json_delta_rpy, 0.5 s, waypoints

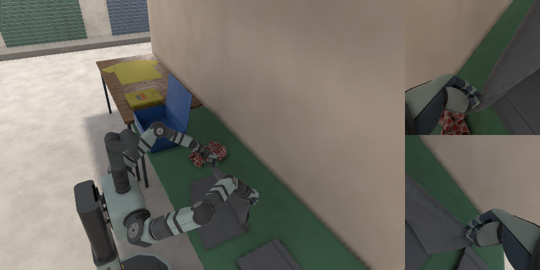R 640 -214 231, 3 -1 -100, 100 0 3, 0, tips 15 40 102, 19 50 106, 3 46 104, -10 42 102. L 653 209 131, 2 0 -100, -100 0 -2, 0, tips 14 -37 102, 17 -49 105, 3 -48 104, -10 -43 102. Base. Camera 0 -903 1330, 37 72 -59, 90 -44 2

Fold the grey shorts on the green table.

{"right": {"position": {"x": -38.7, "y": -0.8, "z": -34.2}, "rotation": {"roll": 0.0, "pitch": -1.8, "yaw": 0.0}, "thumb": {"thumb_x": 1.0, "thumb_y": 20.6, "thumb_z": -11.9}, "index": {"index_x": -3.3, "index_y": -18.9, "index_z": -8.6}, "middle": {"middle_x": 0.0, "middle_y": -5.3, "middle_z": -2.7}, "ring": {"ring_x": 0.0, "ring_y": -0.1, "ring_z": 0.0}}, "left": {"position": {"x": -21.6, "y": -1.0, "z": -18.0}, "rotation": {"roll": 0.0, "pitch": -1.8, "yaw": 0.0}, "thumb": {"thumb_x": 3.0, "thumb_y": -21.4, "thumb_z": -11.7}, "index": {"index_x": -0.7, "index_y": 17.1, "index_z": -7.4}, "middle": {"middle_x": 0.2, "middle_y": 6.4, "middle_z": -3.3}, "ring": {"ring_x": 0.0, "ring_y": 0.1, "ring_z": 0.0}}, "base": {"forward": 0.0, "left": 0.1, "turn_left": 0.0}}
